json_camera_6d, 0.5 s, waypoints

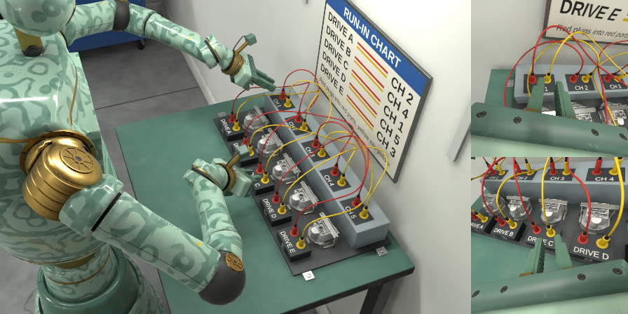R 43 50 1299, 55 1 84, 73 49 -48, 18. L 101 -210 1466, 80 35 48, 11 71 -70, 18. Base. Camera 1052, 0 -70 -71
{"right": {"position": [0.043, 0.050, 1.299], "rotation": [0.417, -0.869, -0.266, 0.726, 0.495, -0.477], "gripper": 0.018}, "left": {"position": [0.101, -0.210, 1.466], "rotation": [0.588, -0.612, -0.529, 0.110, 0.708, -0.697], "gripper": 0.018}, "base": [0.000, 0.000, 0.000]}

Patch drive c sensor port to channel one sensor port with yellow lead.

{"right": {"position": [0.016, 0.052, 1.218], "rotation": [0.503, -0.855, -0.126, 0.726, 0.497, -0.475], "gripper": 0.050}, "left": {"position": [0.004, -0.250, 1.400], "rotation": [0.710, -0.547, -0.444, 0.111, 0.709, -0.696], "gripper": 0.050}, "base": [0.000, 0.000, 0.000]}
